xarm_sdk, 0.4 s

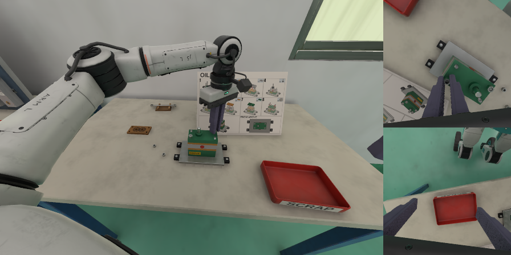R 400 -259 273, 0 1 -100, 0 100 1, 128. L 532 105 124, 0 0 -100, -87 49 0, 12. Base. Head 24 38. Camera 149 34 429, 72 32 -62, 40 -92 0
right.set_servo_cartesian([400.2, -259.3, 272.8, 179.5, -0.2, -180.0])
right.set_gripper_position(850)
left.set_servo_cartesian([531.7, 105.4, 123.6, -179.8, -0.2, -119.2])
left.set_gripper_position(79)
base.move(0.0, 0.0, 0.0)
head.move(23.7, 38.3)

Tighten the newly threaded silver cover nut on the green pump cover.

right.set_servo_cartesian([400.1, -258.9, 272.9, 179.5, -0.2, -180.0])
left.set_servo_cartesian([531.0, 106.6, 123.5, -179.8, 0.1, -172.5])
left.set_gripper_position(0)
head.move(23.6, 38.2)
